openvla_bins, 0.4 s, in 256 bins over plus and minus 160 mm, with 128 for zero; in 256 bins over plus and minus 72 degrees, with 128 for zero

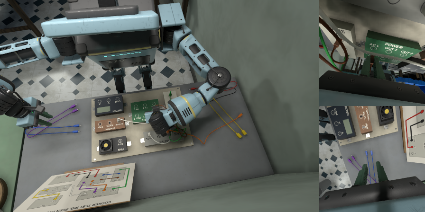R -488 63 744, 17 38 91, 16 90 -40, 25. L -22 25 908, -10 -23 97, -99 15 -7, 11. Base. Camera 932, 0 -40 -91

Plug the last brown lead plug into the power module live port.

128 128 128 128 128 128 59 128 130 132 128 128 128 0 128 128 128
